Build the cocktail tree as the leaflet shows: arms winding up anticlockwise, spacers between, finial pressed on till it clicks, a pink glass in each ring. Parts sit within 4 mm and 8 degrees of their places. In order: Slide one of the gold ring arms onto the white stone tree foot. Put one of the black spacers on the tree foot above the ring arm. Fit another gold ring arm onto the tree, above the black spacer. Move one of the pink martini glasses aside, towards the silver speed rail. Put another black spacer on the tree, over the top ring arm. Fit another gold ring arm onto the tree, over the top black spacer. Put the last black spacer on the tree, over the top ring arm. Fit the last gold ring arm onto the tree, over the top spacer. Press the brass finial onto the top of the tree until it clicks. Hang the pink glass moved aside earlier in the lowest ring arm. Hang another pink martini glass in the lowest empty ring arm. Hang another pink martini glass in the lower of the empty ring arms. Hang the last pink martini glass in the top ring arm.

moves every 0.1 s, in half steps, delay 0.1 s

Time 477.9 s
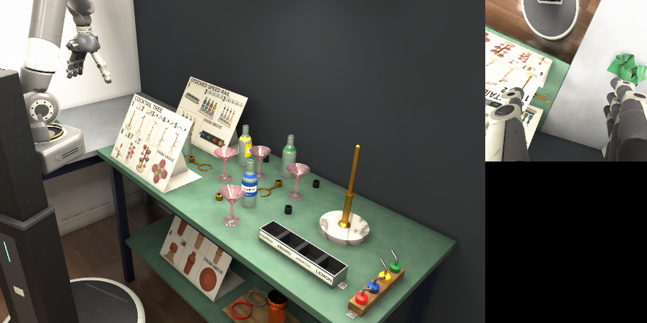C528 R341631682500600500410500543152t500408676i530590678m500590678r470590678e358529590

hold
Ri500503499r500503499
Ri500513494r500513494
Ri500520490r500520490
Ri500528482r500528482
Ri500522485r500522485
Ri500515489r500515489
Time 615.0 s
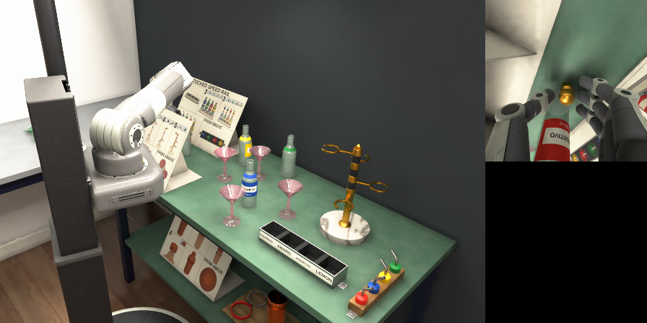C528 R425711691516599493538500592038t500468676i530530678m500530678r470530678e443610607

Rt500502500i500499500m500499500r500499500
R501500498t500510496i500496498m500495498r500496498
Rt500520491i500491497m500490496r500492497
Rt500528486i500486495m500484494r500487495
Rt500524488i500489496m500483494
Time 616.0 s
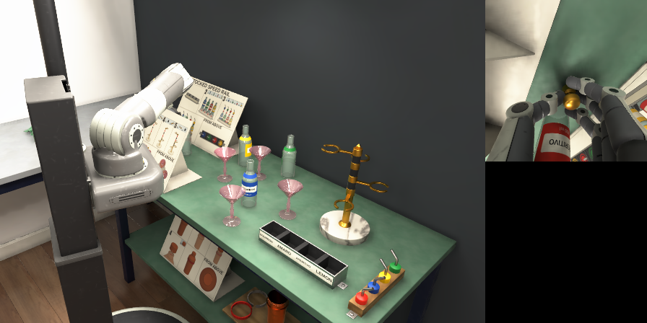C528 R425712691516599493538500592016t500486673i530509674m500525679r470509674e443610607

R492436505t500508498i500500501m500480494r500501501e498470496
R495432508t500511496r500499500e492472497
R500428519501502498500r500498500
R507426523503504499500t500513495i500497499m500479493r500497499
R514418523503504499500t500513495m500478492r500497499
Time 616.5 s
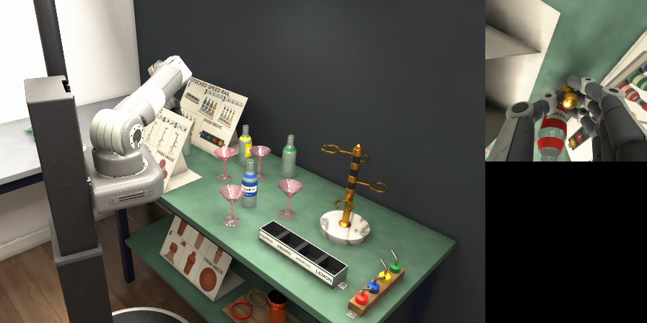C528 R424696693516599494539499592016t500484674i530511675m500524680r470511675e441604606

R522412518501504498500t500511496m500481494r500498500
R522404507500504500500t500508498i500501501m500483495r500501501
R523398493500504500500t500505499i500503502m500484495r500503502
R533396478501504498500t500503499i500504501m500485495r500504501e522440476
R539404468499504497500t500501499i500504501m500487495r500504501e534442469
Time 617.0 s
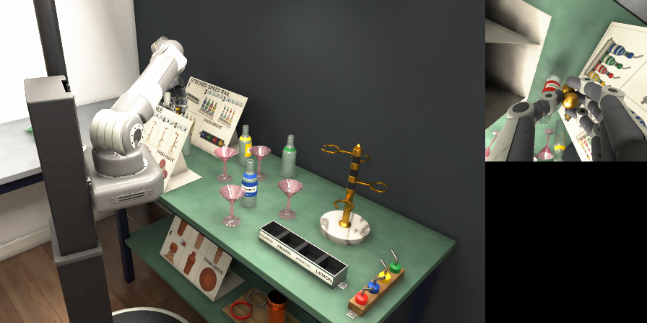C528 R429671697516599495542498591017t500484675i530510676m500524680r470510675e439592604

R554420456t500501500i500504501m500488496r500504501e547438459
R565438442497502501500t500501500i500504501m500490497r500504501
R574456431i500502501m500487496r500502501
R579470427500502500500t500505498i500499500r500500501
R578480424t500506498r500499500e568454429
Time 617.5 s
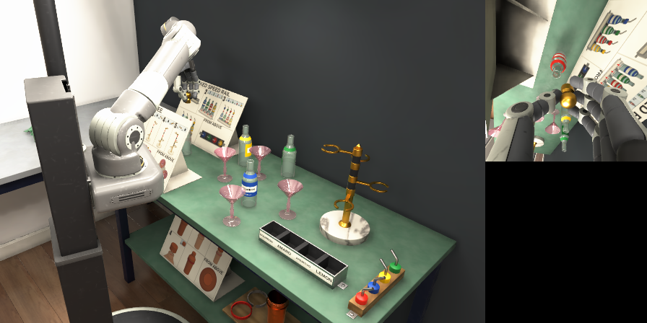C528 R445650683517598495544498590018t500481676i530515677m500522679r470515677e453574590

R578484424497502501500i500499500m500489496e561462429
R578484424t500505499m500490497e552464429
R578484424498502499500t500504499i500501500e546464427
R578484424r500501500e539468426
R580482425t500503499i500501500m500491497
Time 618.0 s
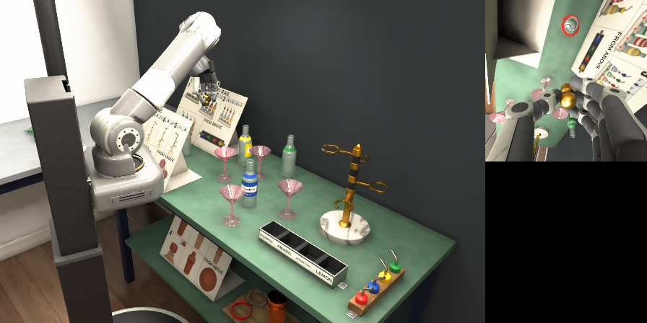C528 R469645660517598494545497589018t500481676i530514677m500522679r470514677e472560565

R577484426499502502500t500502499i500501500
R577484426
R578484424498502499500t500503498m500490496e521478428
R578482424t500506498i500499500m500489496r500499500e518482429
R580484425498502499500t500508498i500498500m500488496r500498500e512482432
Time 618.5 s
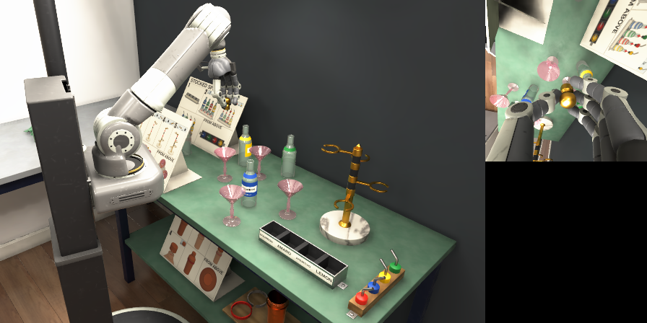C528 R489641641517598494546497588018t500480676i530515677m500522679r470515677e478554548

R580484425t500512496i500496499m500486495r500496499e507482436
R577484426e504484437
R577484426500502500500t500509497i500498499m500487496r500499499e502486440
R578484424t500506498i500501500m500488496r500501500e501488442
R578484424498502499500t500503499i500503501m500489497r500503501e501492446
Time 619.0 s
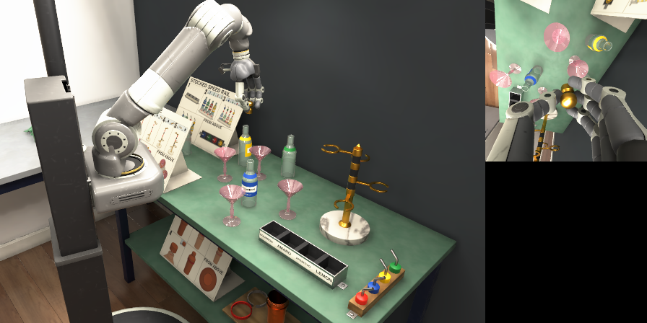C528 R511637620517598494548497588017t500482675i530512676m500522679r470512676e480549529

R577484426498502499500t500502500m500490497r500503501e500494451
R577482426i500503501m500491497r500503501e500496455
R579482427t500502499e500498458
R580484425498502499500e501500461
R578484424m500492498e502502463
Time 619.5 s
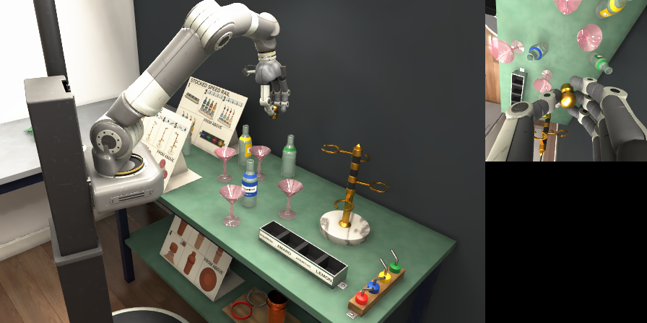C528 R533632599517598494548497587018t500480676i530515677m500522679r470515677e480548515

R577484426500502500500t500504499m500491497e502506466
R577484426t500506498i500499500m500489497r500499500e505508470
R578484424499502497500t500508497i500498499m500489496r500498499e507510474
R577484426e509512478
R577484426498502499500t500507498i500499500r500499500e513514482
